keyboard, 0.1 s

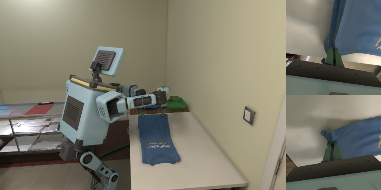R 171 740 1501, 1 100 -8, 10 -8 -99, 7. L -12 738 1484, 7 99 -8, 9 -9 -99, 4. Base. Camera 875, 0 34 94, 100 1 0

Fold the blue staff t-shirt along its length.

R> a1 f1 w5 k2 l1 L> a1 w5 k2 x3
